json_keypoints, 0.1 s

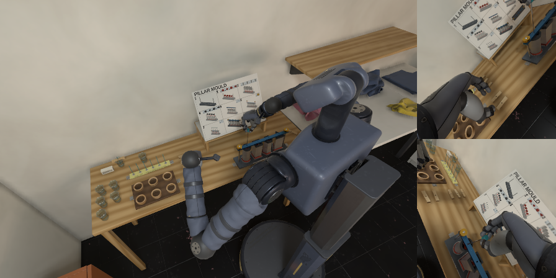R 442 -52 266, 0 0 -100, 95 31 0, 3, tips 15 37 123, 23 54 125, 5 56 124, -10 43 56, -22 42 52. L 430 268 217, 0 0 -100, -87 50 0, 31, tips 16 -24 124, 24 -70 125, 7 -70 125, -10 -40 66, -22 -39 59. Base. Camera -176 536 1097, 60 -34 -72, -56 -83 -8
{"right": {"points": [441.4, -51.8, 385.6, 430.8, -55.4, 265.6, 453.0, -48.2, 265.7], "thumb": [14.9, 37.0, 123.3], "index": [23.3, 54.3, 124.8], "middle": [5.4, 56.3, 124.4], "ring": [-9.9, 42.7, 56.4], "little": [-22.0, 41.9, 51.6]}, "left": {"points": [429.3, 267.9, 336.9, 407.5, 280.7, 216.9, 451.6, 255.1, 217.0], "thumb": [15.8, -23.9, 123.8], "index": [23.6, -69.6, 125.2], "middle": [6.5, -70.1, 124.8], "ring": [-10.1, -40.0, 65.8], "little": [-21.7, -39.2, 59.2]}, "base": [0.0, 0.0, 0.000]}

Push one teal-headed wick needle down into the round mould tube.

{"right": {"points": [441.8, -52.8, 378.9, 432.3, -56.2, 258.9, 451.3, -50.0, 258.9], "thumb": [17.7, 60.2, 113.0], "index": [20.8, 42.9, 120.0], "middle": [5.1, 43.7, 117.9], "ring": [-10.0, 42.8, 55.9], "little": [-22.0, 41.8, 50.6]}, "left": {"points": [429.8, 267.7, 336.7, 408.1, 280.4, 216.6, 451.8, 255.0, 216.7], "thumb": [15.7, -24.0, 123.8], "index": [23.6, -69.5, 125.1], "ring": [-10.1, -40.2, 65.2], "little": [-21.5, -39.2, 59.3]}}
